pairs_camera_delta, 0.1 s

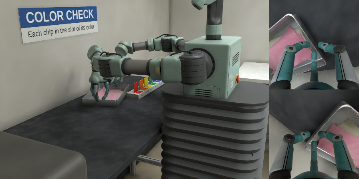R -133 -43 1822, -26 86 44, -19 40 -90, 27, tips 0 -21 146, 19 10 147, -19 11 147. L -190 46 1526, 2 96 28, -18 28 -94, 27, tips 0 21 146, 19 -11 147, -18 -10 147. Base. Camera 522, -2 -96 -28

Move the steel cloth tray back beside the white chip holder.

R: position x=+11 y=-49 z=-22 grip=+26 thumb thumb_x=+0 thumb_y=-17 thumb_z=+0 index index_x=+14 index_y=+9 index_z=+0 middle middle_x=-14 middle_y=+8 middle_z=+0 | L: position x=+12 y=-49 z=-22 grip=+28 thumb thumb_x=+0 thumb_y=+18 thumb_z=+0 index index_x=+15 index_y=-9 index_z=-1 middle middle_x=-15 middle_y=-9 middle_z=+0 | base forward=+0 left=+0 turn_left=+0.0
